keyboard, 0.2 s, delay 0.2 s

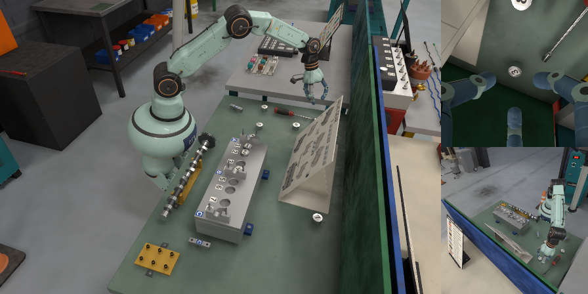R 433 780 1219, 24 95 -20, 47 6 88, 49, tips 0 -33 147, 28 16 146, -28 16 146. Base. Camera 945, -1 66 75, 100 2 0

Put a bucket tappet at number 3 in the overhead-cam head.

> d21 f27 s7 k1 q7 j1
